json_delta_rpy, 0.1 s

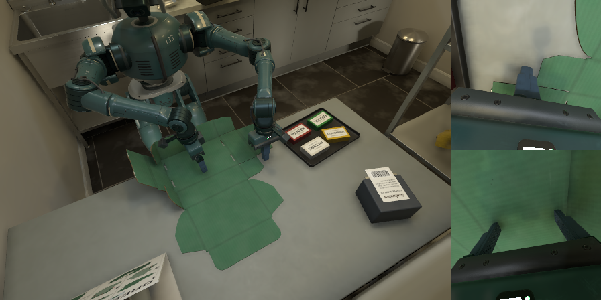R 525 -24 816, 0 14 -99, -100 -1 0, 100. L 633 196 813, 15 0 -99, 1 -100 0, 0. Base. Camera 1105 -163 1542, -60 26 -76, 45 89 -5

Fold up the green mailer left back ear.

{"left": {"position": {"x": 1.4, "y": -4.7, "z": 2.2}}}
